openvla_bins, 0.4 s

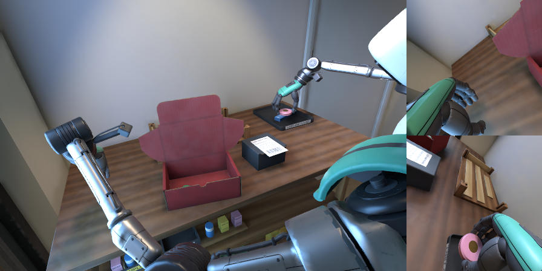R 374 -112 1018, 9 87 48, -99 4 10, 50, tips 15 13 124, 22 78 126, 3 77 125, -12 70 122, -28 73 109. L -270 123 615, 9 87 48, 42 40 -81, 40, tips 15 -20 124, 21 -74 125, 4 -74 125, -12 -75 122, -27 -77 109. Base. Camera 507, -10 -87 -48

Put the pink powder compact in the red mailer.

94 155 68 129 137 132 93 128 128 128 128 128 128 128 128 128 128 128 128 128 128 128 128 128 128 128 128 128 105 128 128 128 128 128 128 128 128 128 128 128 128 128 128 128 128 128 128
